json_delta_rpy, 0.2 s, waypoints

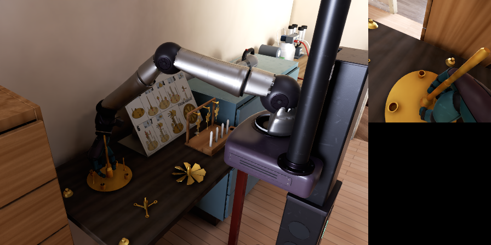R 568 269 32, -31 -15 -94, 4 98 -17, 19, tips 15 24 124, 15 71 125, 6 44 74, -10 40 66, -22 39 59. Base. Camera -196 796 740, 53 -69 -49, -79 -62 2

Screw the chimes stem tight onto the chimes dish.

{"arm": {"position": {"x": -0.8, "y": -0.6, "z": -0.1}, "rotation": {"roll": 0.1, "pitch": 0.6, "yaw": 20.9}, "thumb": {"thumb_x": 0.1, "thumb_y": -0.7, "thumb_z": 0.0}, "index": {"index_x": -0.2, "index_y": -0.4, "index_z": -0.1}, "middle": {"middle_x": -0.2, "middle_y": 0.3, "middle_z": -0.1}, "ring": {"ring_x": 0.0, "ring_y": 0.0, "ring_z": 0.2}, "little": {"little_x": 0.3, "little_y": 0.4, "little_z": -0.2}}, "base": {"forward": -0.1, "left": -0.1, "turn_left": 0.0}}
